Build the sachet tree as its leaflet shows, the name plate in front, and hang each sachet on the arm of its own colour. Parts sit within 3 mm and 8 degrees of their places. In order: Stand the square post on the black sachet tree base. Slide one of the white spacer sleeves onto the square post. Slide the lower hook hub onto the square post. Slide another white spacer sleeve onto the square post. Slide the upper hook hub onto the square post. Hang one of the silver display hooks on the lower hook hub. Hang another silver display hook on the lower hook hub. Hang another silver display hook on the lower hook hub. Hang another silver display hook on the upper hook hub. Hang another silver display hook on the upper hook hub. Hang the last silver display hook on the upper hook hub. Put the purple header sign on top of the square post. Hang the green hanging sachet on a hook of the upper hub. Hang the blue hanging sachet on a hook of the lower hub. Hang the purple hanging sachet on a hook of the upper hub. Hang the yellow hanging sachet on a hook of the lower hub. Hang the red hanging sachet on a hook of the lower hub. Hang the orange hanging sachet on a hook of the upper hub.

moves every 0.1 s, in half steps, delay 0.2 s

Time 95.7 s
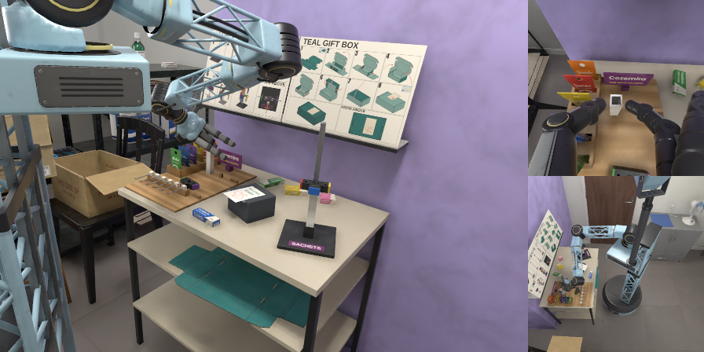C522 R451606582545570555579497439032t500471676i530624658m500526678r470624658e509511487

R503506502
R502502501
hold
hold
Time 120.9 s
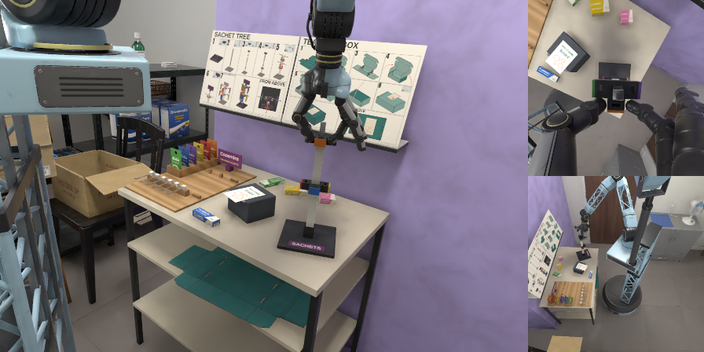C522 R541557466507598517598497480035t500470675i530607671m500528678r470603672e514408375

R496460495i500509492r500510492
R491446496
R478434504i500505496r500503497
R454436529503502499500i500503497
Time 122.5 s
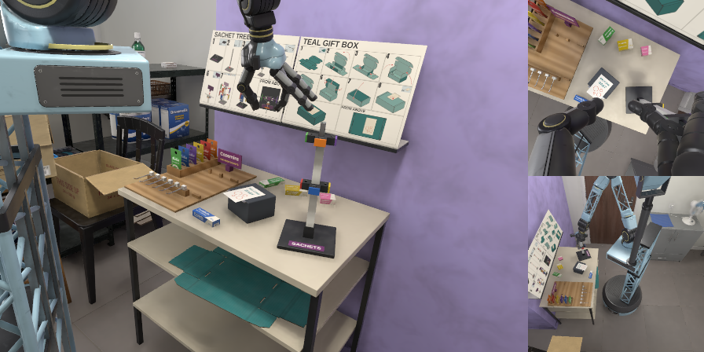C522 R504546498515595526596493472041t500467675i530625657m500531678r470625657e497387410

R428542558509506494500e563570568
R416548564511508491500e572592587
R411554565511508491500e565606604
R411556561511508491500e551610618
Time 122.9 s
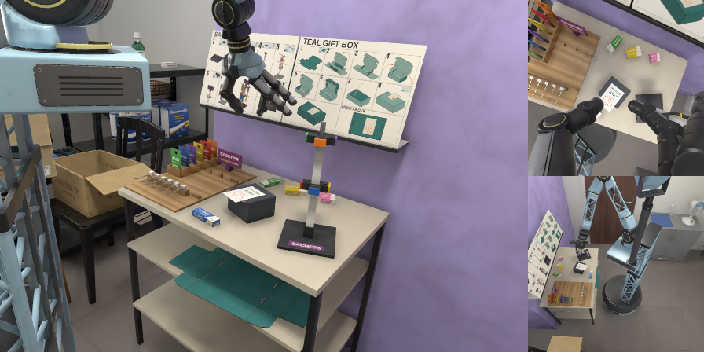C522 R491553509519593531595491469041t500467675i530625657m500531678r470625657e505396424

R411560554512508489500
R408562547513510487500
R407564542513510487500
R409566536512510489500
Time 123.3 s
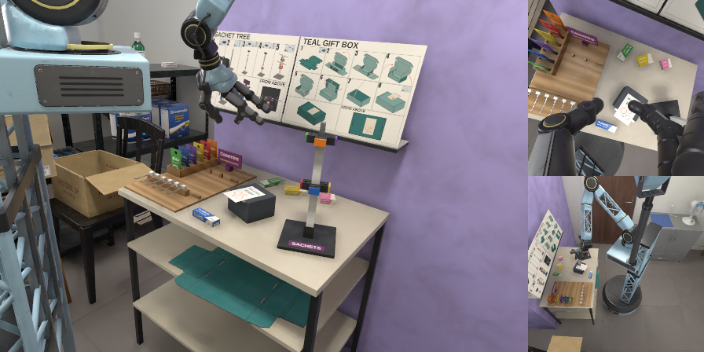C522 R474564522527589536592487463041t500467675i530625657m500531678r470625657e515417446

R410566531512508489500e461622642
R410568524512508486500e445624641
R409568521512510486500
R406568519511510488500
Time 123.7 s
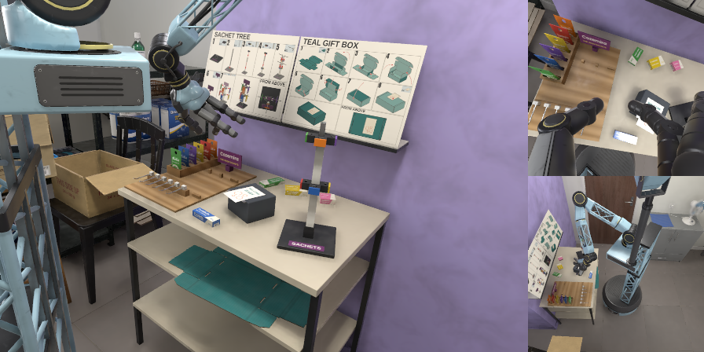C522 R455577530536583542588484456041t500467675i530625657m500531678r470625657e511440475

R404570518511510488500
R399572514509508487500
R395574517509508487500e375622597
R393574520509508487500e374620582
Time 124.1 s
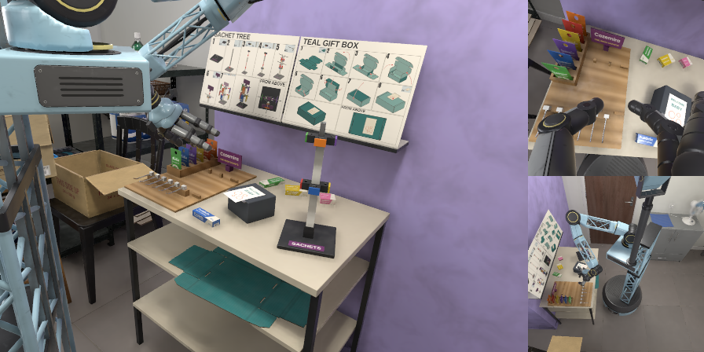C522 R437590534545577546584481449041t500467675i530625657m500531678r470625657e495463501

R393576520508508488500
R394576523507506490500
R393570527508504491500
R400566527507504493500
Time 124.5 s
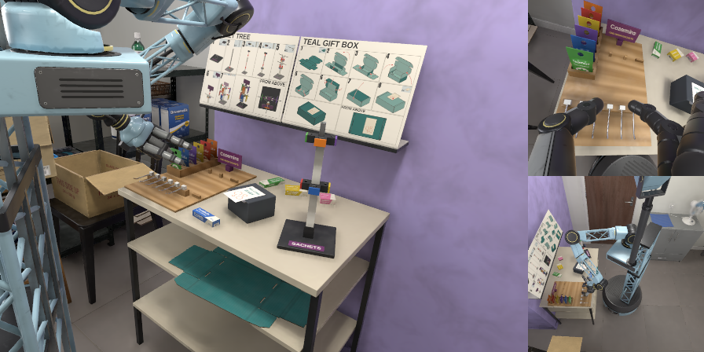C522 R416605538554570547579477443041t500467675i530625657m500531678r470625657e470487518

R408560526504504493500
R436544520
R461526512503500499500e448516506
R485510504e471494504
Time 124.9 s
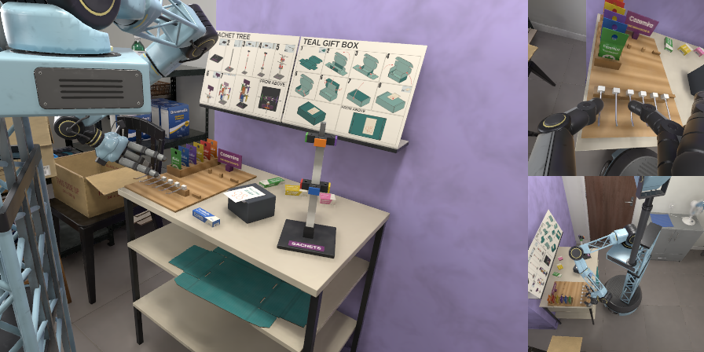C522 R396619543560564547575475439041t500467675i530625657m500531678r470625657e445504524

R494502501e489492502
hold
hold
hold
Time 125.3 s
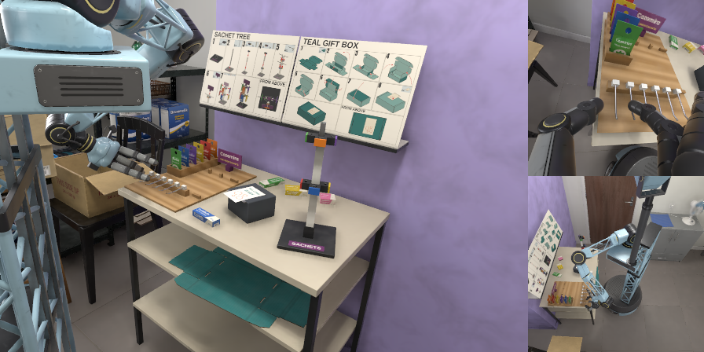C522 R390622545561563548575475438041t500467675i530625657m500531678r470625657e437506525

hold
hold
R502500501t500503500m500496500
R503502502t500507500m500493500
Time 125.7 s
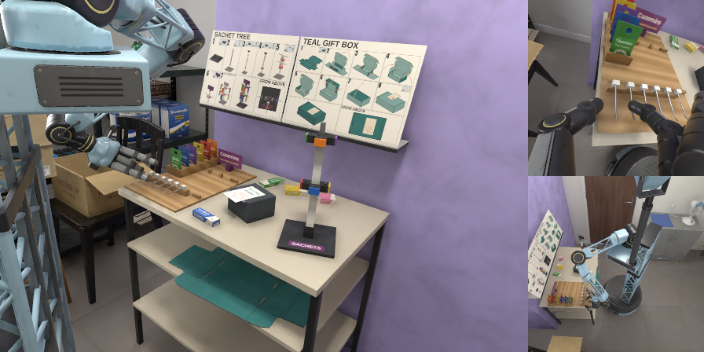C522 R390622545561563548575475439041t500467675i530625657m500531678r470625657e438506525

R503504502t500510500m500490500
R503504502t500511500m500489500
R503502502t500501500m500497499
R505502503497500501500t500508498i500496503m500487496r500495504
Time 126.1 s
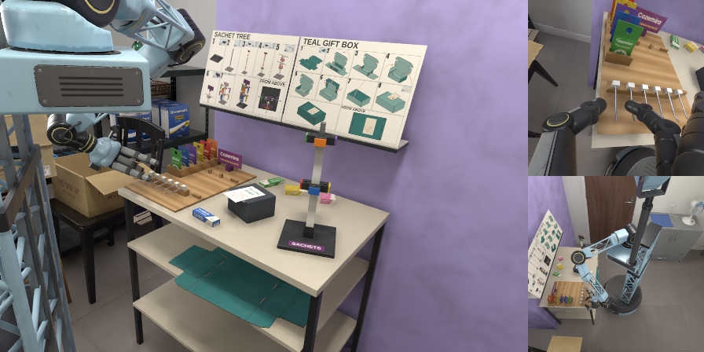C522 R391623546561563548575475439027t500474675i530625657m500524678r470625657e438506525

R505504503t500501501i500500499m500499501r500501500
R504504505t500503501i500501499m500498502r500501499
R502504504t500502501m500502502
R503502502t500507498i500498502m500489496r500498502
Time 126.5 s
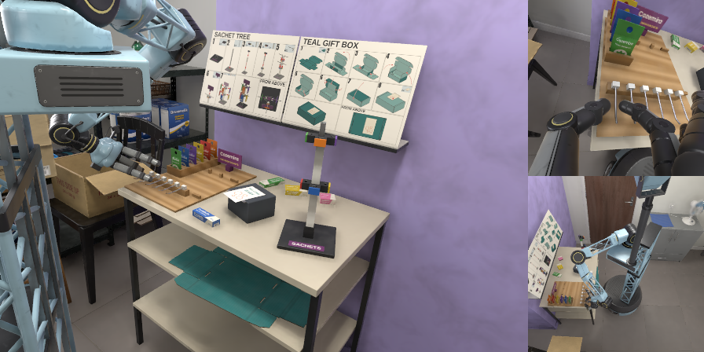C522 R392623546561564547575474439014t500479675i530622658m500516677r470623658e439506525

R505504503t500501500i500500501m500499500r500501500
R510508507t500501500
R512514511t500499501m500505502r500501499
R515516510i500501499
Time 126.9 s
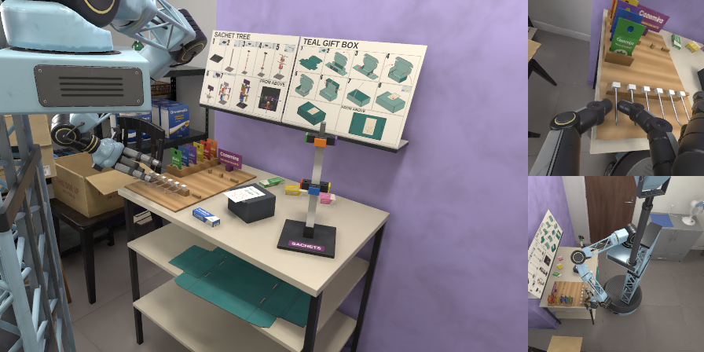C522 R393624547560564547575474439007t500482675i530623658m500513677r470625657e439506525

R513514509r500501499
R510510507r500503497
R507506504
Rr500503497
